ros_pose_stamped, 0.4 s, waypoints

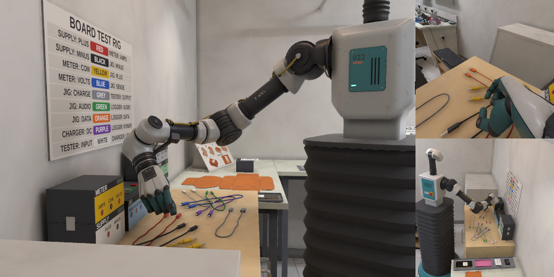R 373 -384 934, -30 31 -90, 71 71 0, 10, tips 17 29 106, 18 65 107, 6 44 74, -10 40 66, -21 39 60. Base. Camera 1016 214 1198, -79 -61 -8, -61 79 -1
pose: {position: {x: 0.3733, y: -0.3843, z: 0.9341}, orientation: {x: -0.374, y: -0.901, z: -0.086, w: 0.204}}
gripper: {position: 0.0102}
thumb: {thumb_x: 0.0174, thumb_y: 0.0289, thumb_z: 0.1059}
index: {index_x: 0.0178, index_y: 0.0646, index_z: 0.1075}
middle: {middle_x: 0.0061, middle_y: 0.0436, middle_z: 0.0743}
ring: {ring_x: -0.0099, ring_y: 0.0399, ring_z: 0.0663}
little: {little_x: -0.0208, little_y: 0.0392, little_z: 0.0597}
base: {forward: 0.0000, left: 0.0000, turn_left: 0.000}

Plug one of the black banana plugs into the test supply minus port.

pose: {position: {x: 0.3278, y: -0.4295, z: 0.9050}, orientation: {x: -0.150, y: -0.963, z: -0.034, w: 0.220}}
gripper: {position: 0.0105}
thumb: {thumb_x: 0.0181, thumb_y: 0.0287, thumb_z: 0.1058}
middle: {middle_x: 0.0060, middle_y: 0.0440, middle_z: 0.0739}
ring: {ring_x: -0.0100, ring_y: 0.0399, ring_z: 0.0666}
little: {little_x: -0.0204, little_y: 0.0392, little_z: 0.0597}
base: {forward: 0.0002, left: 0.0000, turn_left: 0.000}
